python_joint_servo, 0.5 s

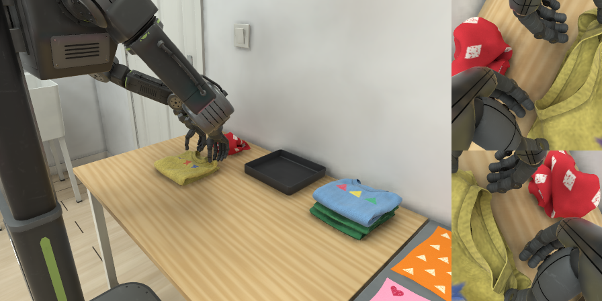R joints 36 14 -71 71 28 -59 33, 468 -12 802, -27 -13 -96, 86 41 -30, 34, tips 13 16 104, 18 63 106, 3 63 105, -11 63 102, -23 65 91. L joints 39 29 -75 79 37 -53 31, 469 107 802, -27 13 -95, -86 41 30, 34, tips 12 -16 105, 18 -62 105, 3 -63 105, -11 -63 102, -23 -65 92. Torso joints 871. Base. Camera -183 -818 1311, 60 68 -42, 75 -66 -1
right.servo_j([0.633, 0.238, -1.233, 1.242, 0.497, -1.035, 0.582])
right.gripper.move(0.034)
right.move_thumb(0.013, 0.016, 0.104)
right.move_index(0.018, 0.063, 0.106)
right.move_middle(0.003, 0.063, 0.105)
right.move_ring(-0.011, 0.063, 0.102)
right.move_little(-0.023, 0.065, 0.091)
left.servo_j([0.674, 0.503, -1.312, 1.383, 0.644, -0.933, 0.548])
left.gripper.move(0.034)
left.move_thumb(0.012, -0.016, 0.105)
left.move_index(0.018, -0.062, 0.105)
left.move_middle(0.003, -0.063, 0.105)
left.move_ring(-0.011, -0.063, 0.102)
left.move_little(-0.023, -0.065, 0.092)
torso.move(0.871)
base.move(0.000, 0.000, 0.000)

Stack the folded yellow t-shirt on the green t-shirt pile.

right.servo_j([0.601, 0.263, -1.224, 1.273, 0.390, -0.926, 0.634])
right.gripper.move(0.035)
right.move_index(0.017, 0.063, 0.106)
left.servo_j([0.633, 0.522, -1.286, 1.402, 0.528, -0.817, 0.599])
left.gripper.move(0.035)
left.move_index(0.018, -0.063, 0.105)
left.move_middle(0.003, -0.064, 0.106)
left.move_little(-0.023, -0.064, 0.092)
